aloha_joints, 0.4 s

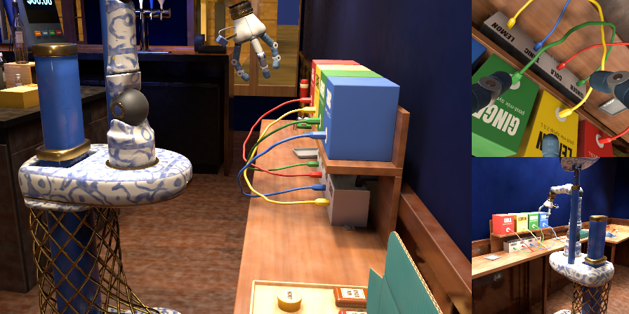R joints 15 -8 4 102 12 68 -123, 455 -25 369, 35 12 -93, -33 94 -1, 81, tips 0 -48 147, 42 24 147, -42 24 147. Torso joints 547. Base. Camera 623 -1240 503, -18 94 -29, 98 20 1
[0.267, -0.145, 0.078, 1.772, 0.206, 1.190, -2.143, 0.57, 0.000, -0.048, 0.147, 0.042, 0.024, 0.147, -0.042, 0.024, 0.147, 0.547, 0.000, 0.000, 0.000]

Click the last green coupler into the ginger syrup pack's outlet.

done
